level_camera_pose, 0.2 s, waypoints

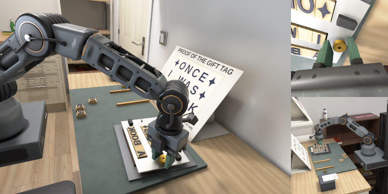R 80 368 363, 0 100 0, 75 0 -66, 33. Base. Camera 421, 4 45 89, 100 -8 0
R520592341500600500575500434033 B500500500

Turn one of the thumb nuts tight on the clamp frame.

R520592341500600500597500477033
